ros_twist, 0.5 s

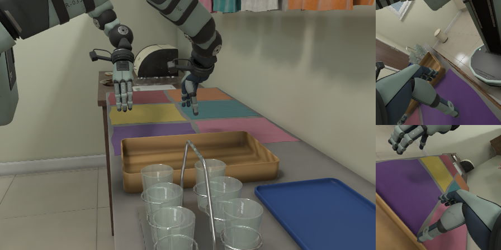R 542 83 107, 1 -1 -100, 9 100 -1, 81, tips 13 -10 103, 18 89 104, 3 89 105, -10 90 102. L 376 191 108, 0 0 -100, 17 98 0, 81, tips 13 10 103, 18 -89 104, 3 -89 105, -11 -90 102. Base. Camera 201 -777 342, 35 89 -29, 93 -36 0

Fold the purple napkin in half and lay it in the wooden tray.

right_twist: {linear: {x: 0.000, y: 0.000, z: 0.000}, angular: {x: 0.00, y: 0.00, z: 0.00}}
right_gripper: {position: 0.081}
right_thumb: {thumb_x: 0.000, thumb_y: 0.000, thumb_z: 0.000}
right_index: {index_x: 0.000, index_y: 0.000, index_z: 0.000}
right_middle: {middle_x: 0.000, middle_y: 0.000, middle_z: 0.000}
right_ring: {ring_x: 0.000, ring_y: 0.000, ring_z: 0.000}
left_twist: {linear: {x: -0.017, y: -0.058, z: 0.001}, angular: {x: 0.00, y: 0.00, z: 0.05}}
left_gripper: {position: 0.081}
left_thumb: {thumb_x: 0.000, thumb_y: 0.000, thumb_z: 0.000}
left_index: {index_x: 0.000, index_y: 0.000, index_z: 0.000}
left_middle: {middle_x: 0.000, middle_y: 0.000, middle_z: 0.000}
left_ring: {ring_x: 0.000, ring_y: 0.000, ring_z: 0.000}
cmd_vel: {linear: {x: 0.009, y: 0.072}, angular: {z: -0.045}}
